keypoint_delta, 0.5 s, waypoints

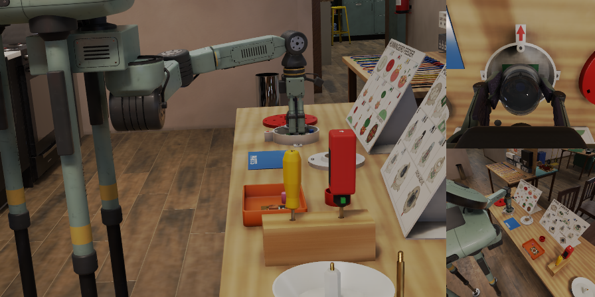R 192 444 1901, 0 100 1, 4 -1 100, 71. Base. Camera 1291, -2 26 97, 100 6 0

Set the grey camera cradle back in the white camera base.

R500513500500501510499501490 B500500500
